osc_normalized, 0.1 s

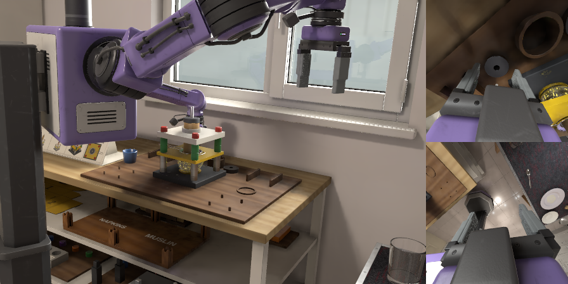R 450 -400 419, 0 0 -100, 0 -100 0, 94. L 595 363 51, -1 -1 -100, -33 -94 1, 74. Base. Camera -255 -1058 515, 54 81 -24, 84 -54 4

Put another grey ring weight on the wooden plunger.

[0.000, 0.000, 0.000, 0.000, 0.000, 0.000, -1.00, 0.000, 0.000, 0.000, 0.000, 0.000, 0.000, -0.56, 0.000, 0.000, 0.000]
